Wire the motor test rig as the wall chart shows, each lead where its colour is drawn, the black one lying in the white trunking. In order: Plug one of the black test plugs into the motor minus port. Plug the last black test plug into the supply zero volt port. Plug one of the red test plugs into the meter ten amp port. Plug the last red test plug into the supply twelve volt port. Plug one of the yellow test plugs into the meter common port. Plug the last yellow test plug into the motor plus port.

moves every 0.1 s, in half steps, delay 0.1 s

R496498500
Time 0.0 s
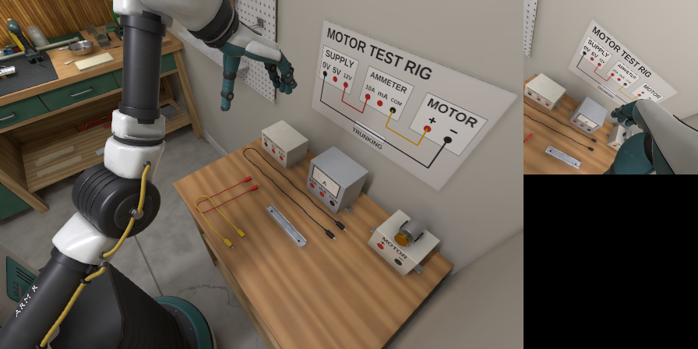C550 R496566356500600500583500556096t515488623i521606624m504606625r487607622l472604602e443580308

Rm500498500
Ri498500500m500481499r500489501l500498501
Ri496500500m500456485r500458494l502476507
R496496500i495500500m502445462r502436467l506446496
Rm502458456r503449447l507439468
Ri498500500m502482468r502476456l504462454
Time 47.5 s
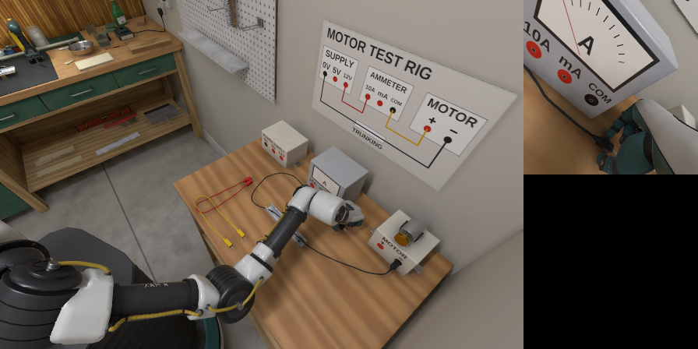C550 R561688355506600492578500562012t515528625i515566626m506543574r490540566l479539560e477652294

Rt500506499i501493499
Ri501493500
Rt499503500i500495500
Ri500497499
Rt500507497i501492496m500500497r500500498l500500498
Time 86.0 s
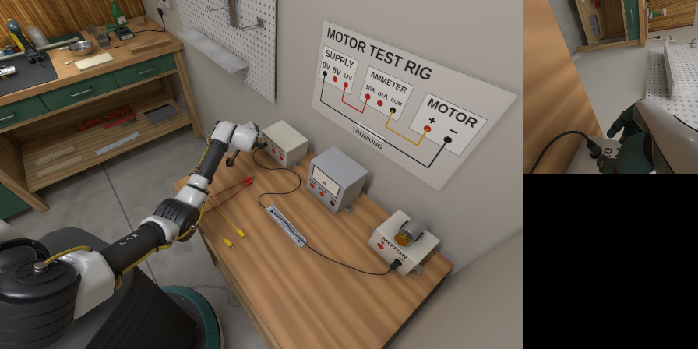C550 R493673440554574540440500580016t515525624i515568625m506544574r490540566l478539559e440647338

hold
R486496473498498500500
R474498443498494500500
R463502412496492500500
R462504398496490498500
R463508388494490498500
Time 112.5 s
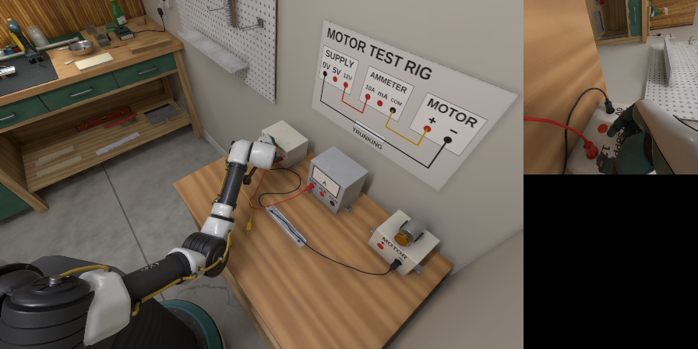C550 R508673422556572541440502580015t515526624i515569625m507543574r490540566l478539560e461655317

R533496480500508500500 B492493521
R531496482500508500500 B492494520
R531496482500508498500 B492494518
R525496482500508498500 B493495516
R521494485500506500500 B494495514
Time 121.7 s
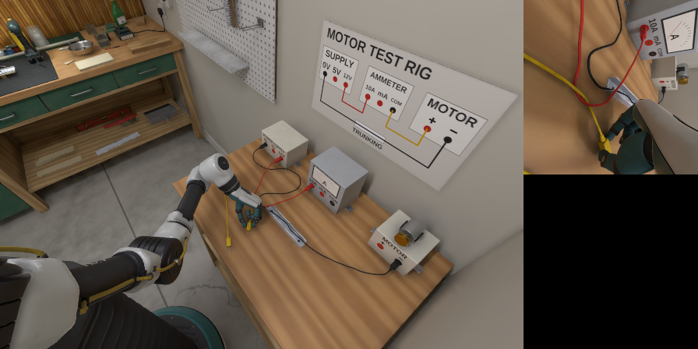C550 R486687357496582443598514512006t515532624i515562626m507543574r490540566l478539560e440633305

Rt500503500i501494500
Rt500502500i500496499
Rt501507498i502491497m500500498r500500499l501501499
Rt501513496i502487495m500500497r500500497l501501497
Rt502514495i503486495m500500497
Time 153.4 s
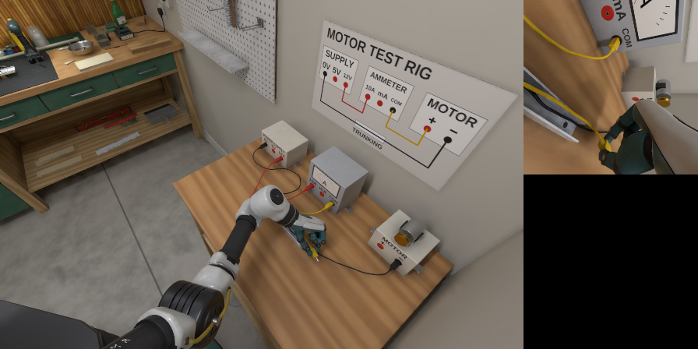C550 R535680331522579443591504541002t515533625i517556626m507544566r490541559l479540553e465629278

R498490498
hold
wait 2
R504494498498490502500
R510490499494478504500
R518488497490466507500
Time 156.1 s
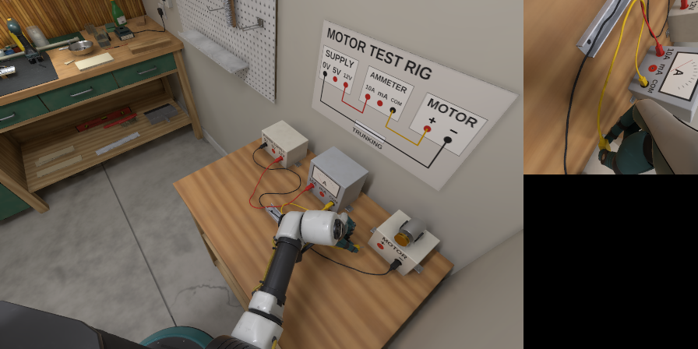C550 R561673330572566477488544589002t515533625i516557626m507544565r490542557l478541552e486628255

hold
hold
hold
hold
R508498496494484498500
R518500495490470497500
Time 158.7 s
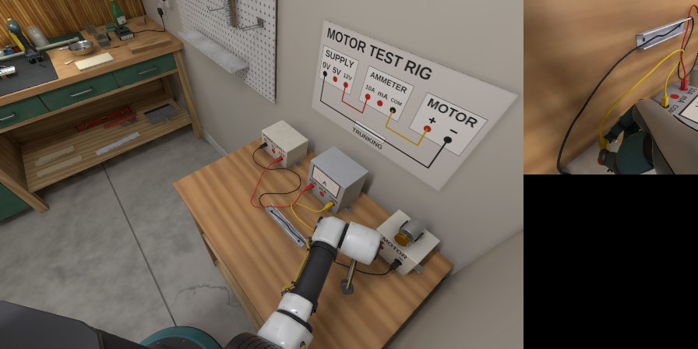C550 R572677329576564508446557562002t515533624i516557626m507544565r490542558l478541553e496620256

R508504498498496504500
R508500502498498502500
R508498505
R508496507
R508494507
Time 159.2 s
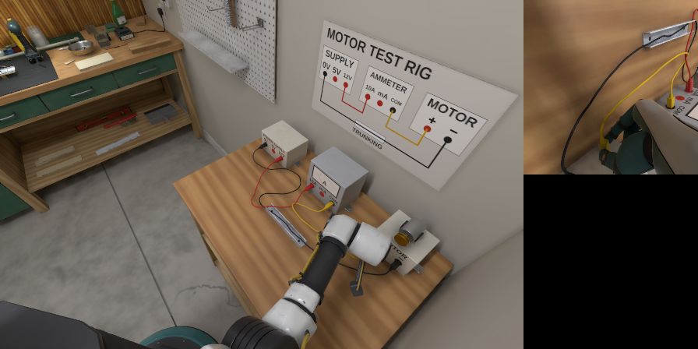C550 R575680329574567510441557558002t515533624i516557626m507544565r490542558l478541553e497617261

R508494507
hold
hold
Rt500509498i502489497r500500499
Rt500511497i502487496m500501499r500501499l500500499
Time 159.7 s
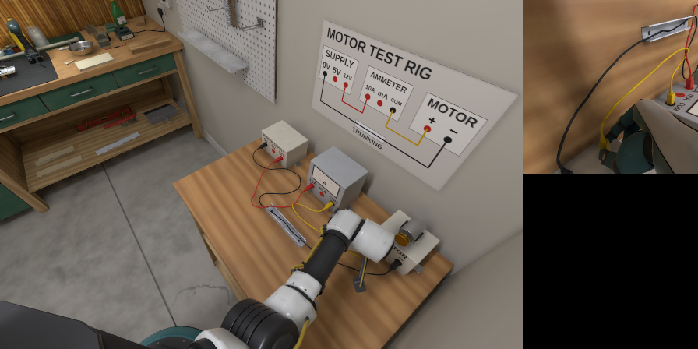C550 R577680330574567510441557558002t515534624i516557626m507544565r490542558l478541553e497614266

Rt500512497i503485495r500501498
Rt500514496i503484494m500501499
Rt500516495i503482493m500500499
R500492500i502483493l500500499e504506498
Re507520492
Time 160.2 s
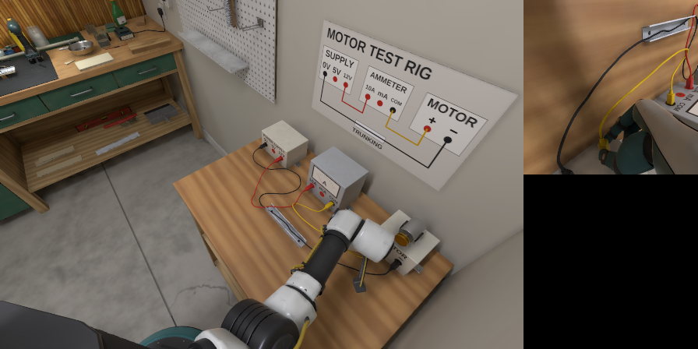C550 R577680330574567510441557558002t515533625i517556626m507545564r490543556l478541552e497614266

Rt501516495e511532485
R500496498e511536483
Re511532485
Re509524489
R500494500
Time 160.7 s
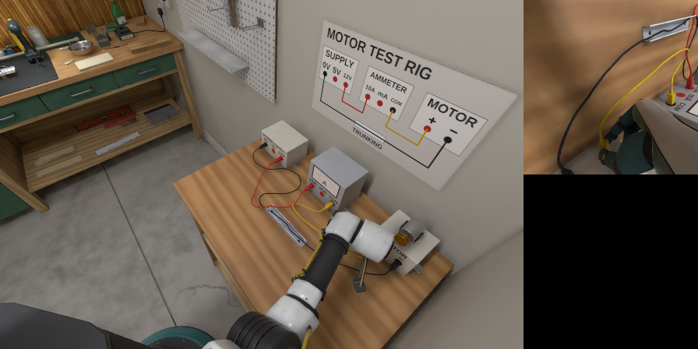C550 R577680330574567510441557558002t515533625i517556626m507545563r490543556l478541551e498622262

hold
hold
hold
hold
hold
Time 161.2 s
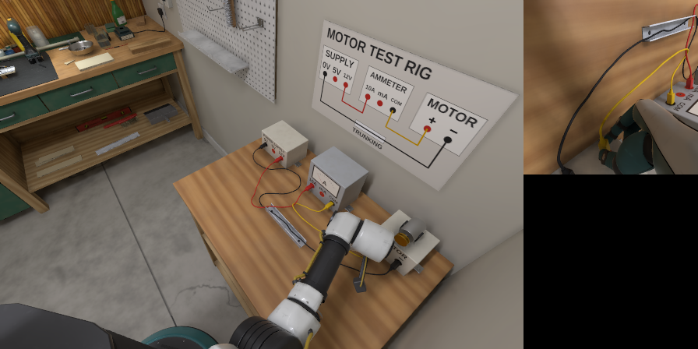C550 R577680330574567510441557557002t515533625i517556626m507545563r490543556l478541551e499623261

R504496504500496500500t502524491i504476489l501500501
R510494505502492498500t503533485i506468483
R515492509502490498500i506467482l501500500
R517494509502490498500
R519492513502490498500
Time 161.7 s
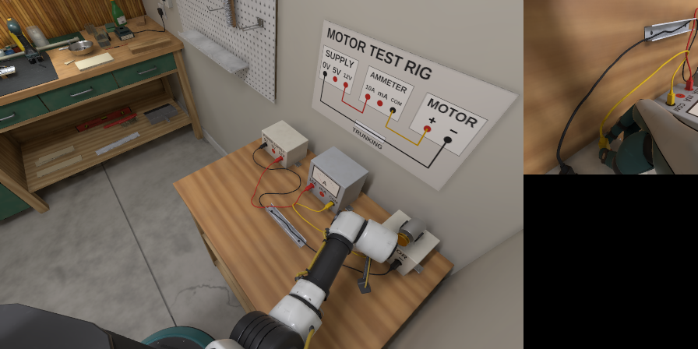C550 R578680331573567513439557555001t516535624i516556626m507545563r490543556l478541551e499622263

R521492515502490496500
R519490513
R512490507
R504490502
R498490496t500523491i504473488
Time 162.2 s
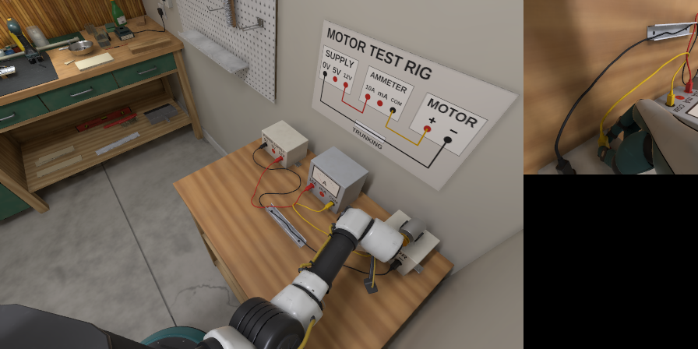C550 R580680332573567517436557552000t518536624i517557626m507545563r490543556l478541551e500618268

R496492496t500508498i501490497
Rt500499500i500501500
Rt501497500i500502500
Rt500495499i500504499
Rt498491500i499508498m500498503r500499502l500500503
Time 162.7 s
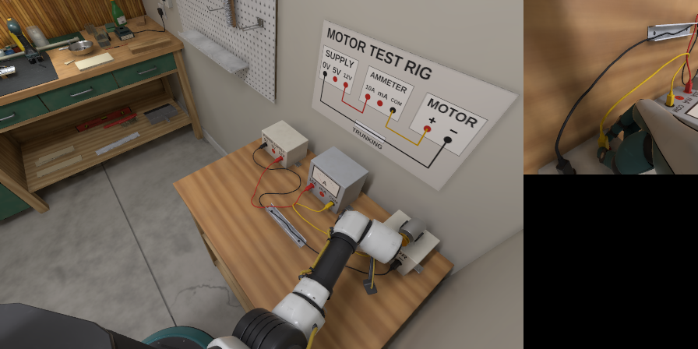C550 R580679332573566517437557552003t519534624i516560627m507545563r490543556l478541551e500621264

Rt497494501i498508498m500498505r500498506l500499503
R496494496t497498501i498505499m500499507r500499505l501498506
R494492496t498498500i499503500l500499504
R486484499t499498500r500500502l500500503
R478474501m499500502r500500502l500500502
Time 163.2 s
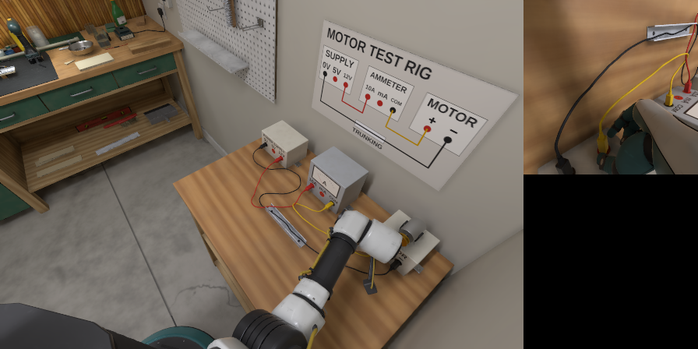C550 R580679332573566517437557552013t516528624i515568625m507543570r490541562l479539556e500621263

R472468504m499500502
R474470504m500500502r500500502
R482480503i500499500m500500502l500500501
Rm500500502
Rm500501502r500499501
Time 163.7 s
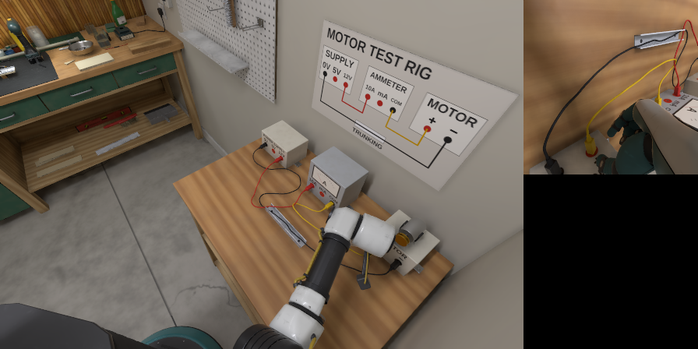C550 R575674333574566517437557552016t515525624i515569625m506543573r490541565l478539559e500623258

hold
Rr500499501
R486486499500498502500t500494500i500506500
R466470500496496504500
R442452502494494506500
R424440503492494506500
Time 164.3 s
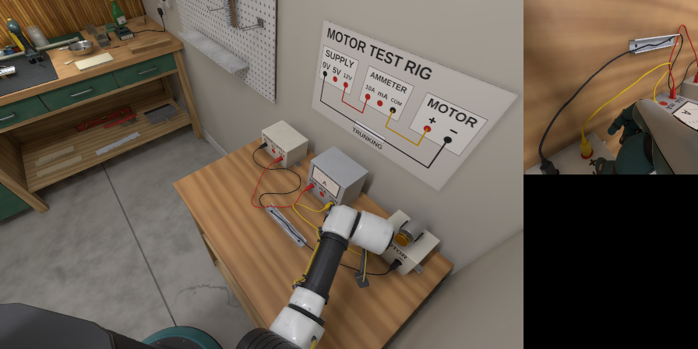C550 R571671333572567518435557550023t515520625i515574625m506544574r490540566l478540559e500623257

R414432505492494506500
R412430505492496506500
R420436505494496506500
R434446504496496504500
R456464501
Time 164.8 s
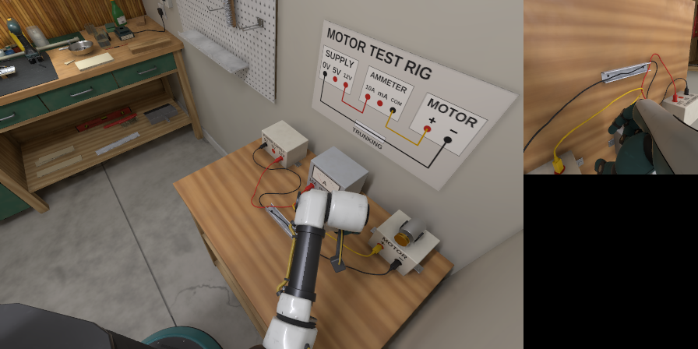C550 R553657335568571517430556545025t515519624i515575625m506544574r490540566l478540559e501625252

hold
R490492499
hold
hold
R498496500
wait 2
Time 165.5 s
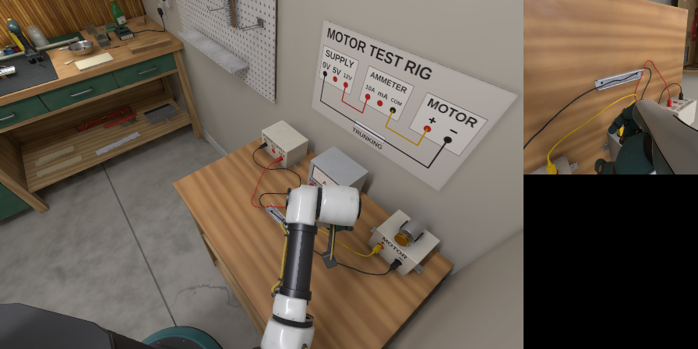C550 R549654335567572517429556544025t515519624i515575625m506544574r490540566l478540559e501625251

hold
hold
hold
hold
hold
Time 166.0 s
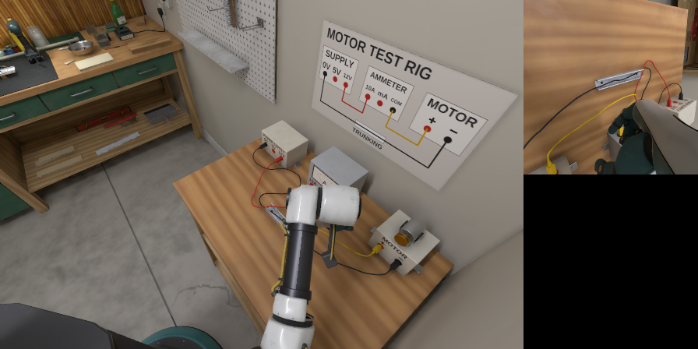C550 R549654335567572517429556544025t515519624i515575625m506544574r490540566l478540559e501625251

hold
hold
hold
hold
hold
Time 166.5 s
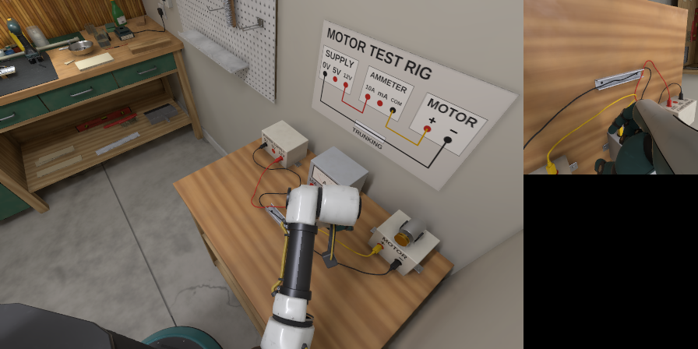C550 R549654335567572517429556544025t515519624i515575625m506544574r490540566l478540559e501625251

done
